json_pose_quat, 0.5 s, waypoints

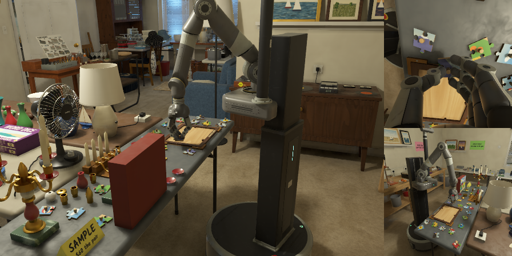R 385 217 79, 0 0 -100, 92 40 0, 8, tips 0 -16 175, 30 12 178, 0 15 178, -30 12 178. Base. Camera -743 1473 722, 60 -72 -34, -77 -63 -2
{"arm": {"position": [0.385, 0.217, 0.079], "rotation": [0.001, -0.548, -0.837, 0.001], "gripper": 0.008, "thumb": [0.000, -0.016, 0.175], "index": [0.030, 0.012, 0.178], "middle": [0.000, 0.015, 0.178], "ring": [-0.030, 0.012, 0.178]}, "base": [0.000, 0.000, 0.000]}

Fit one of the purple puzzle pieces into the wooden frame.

{"arm": {"position": [0.440, 0.164, 0.061], "rotation": [-0.002, -0.643, -0.766, 0.001], "gripper": 0.000, "thumb": [0.000, -0.013, 0.175], "index": [0.030, 0.013, 0.178], "middle": [0.000, 0.013, 0.178], "ring": [-0.030, 0.013, 0.178]}}
